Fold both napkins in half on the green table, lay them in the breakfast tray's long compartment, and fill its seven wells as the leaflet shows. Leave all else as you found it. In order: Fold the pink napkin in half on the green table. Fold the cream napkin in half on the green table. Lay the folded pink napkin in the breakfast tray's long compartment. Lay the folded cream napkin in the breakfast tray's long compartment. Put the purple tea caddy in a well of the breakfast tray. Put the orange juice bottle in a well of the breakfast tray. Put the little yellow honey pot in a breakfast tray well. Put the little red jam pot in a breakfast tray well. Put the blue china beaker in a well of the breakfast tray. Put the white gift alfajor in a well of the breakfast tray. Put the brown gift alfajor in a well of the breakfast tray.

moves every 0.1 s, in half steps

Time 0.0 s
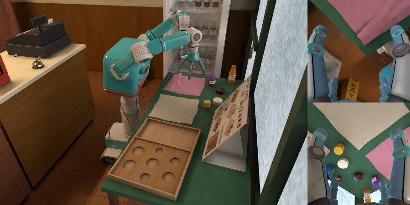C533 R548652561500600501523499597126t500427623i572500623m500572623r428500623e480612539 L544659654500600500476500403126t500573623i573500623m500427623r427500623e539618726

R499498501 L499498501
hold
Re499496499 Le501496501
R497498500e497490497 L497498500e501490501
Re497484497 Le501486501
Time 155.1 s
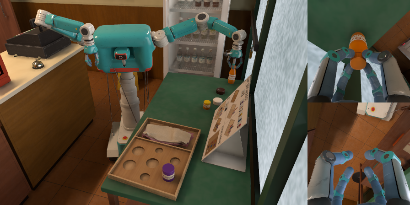C533 R397654600500600500585500447032t500478623i523500623m500523623r477500623e328588621 L630677626499600500407499536025t500518624i519500624m500479624r481500625e580613677

Lt500491495i489500494m500514494r512500494
Lt500485492i480500489m500523488r521500488
Lt500482489i475500485m500527484r525500484
Li476500486
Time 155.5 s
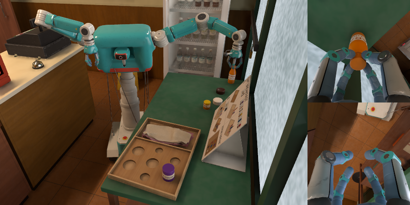C533 R397654600500600500585500447032t500478623i523500623m500523623r477500623e328588621 L630678626499600500407499536021t500516623i518500623m500481624r483500623e580613677

Lr524500486
Lt500483491m500526485
hold
hold
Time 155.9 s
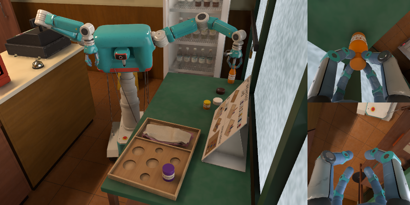C533 R397654600500600500585500447032t500478623i523500623m500523623r477500623e328588621 L630678626499600500407499536021t500516623i518500623m500481624r483500623e580613677

L500486500
L499474499
L491456490500500497500
L479444476
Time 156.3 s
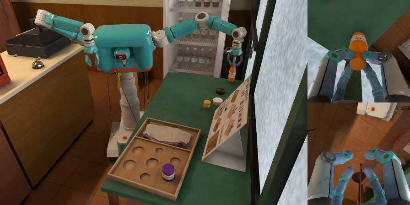C533 R397654600500600500585500447032t500478623i523500623m500523623r477500623e328588621 L629671624500600500407500536021t500516623i518500623m500481624r483500623e580613678

L459452451
L443468428
L435478419
L433478417
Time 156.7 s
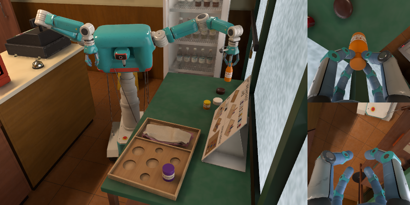C533 R397654600500600500585500447032t500478623i523500623m500523623r477500623e328588621 L617665609500600500407500536021t500516623i518500623m500481624r483500623e580613673

L433478420
L433478420
L435478419
L436478420e495512435
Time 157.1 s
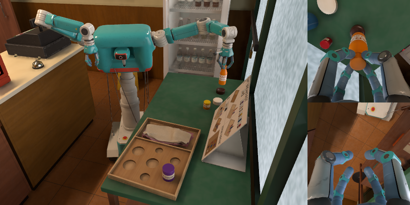C533 R397654600500600500585500447032t500478623i523500623m500523623r477500623e328588621 L604661593500600500407500536021t500516623i518500623m500481624r483500623e581617662

L441480429e490504441
L451482442
L467488460
L479492476
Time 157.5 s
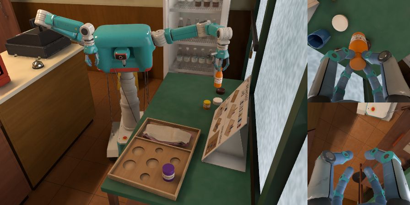C533 R397654600500600500585500447032t500478623i523500623m500523623r477500623e328588621 L593658580500600501407500536021t500516623i518500623m500481624r483500623e579618650

L491494490
hold
hold
L500496503
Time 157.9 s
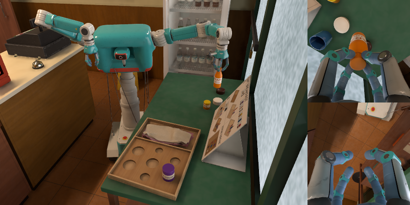C533 R397654600500600500585500447032t500478623i523500623m500523623r477500623e328588621 L592658579500600500407500536021t500516623i518500623m500481624r483500623e579618649

hold
L500496503
L501496504
hold
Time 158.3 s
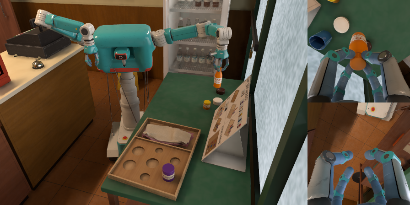C533 R397654600500600500585500447032t500478623i523500623m500523623r477500623e328588621 L593658579500600500407500536021t500516623i518500623m500481624r483500623e579618649

hold
Lt500484491i476499486m500527484r523499486
Li476499486r523499486
L500496503i476499486r523499486 B503500497
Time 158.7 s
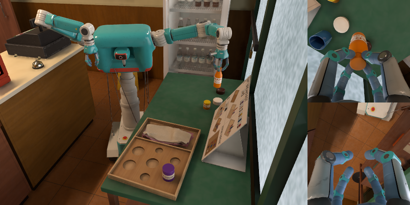C533 R397654600500600500585500447032t500478623i523500623m500523623r477500623e328588621 L593658579500600500407500536021t500516623i518500623m500481624r483500623e579618649

Li476499486r523499486 B512500490
Li476499486r523499486 B525499478
L496500493i476499486r523499486 B537499465
L495500491i476499486r523499486 B547498456
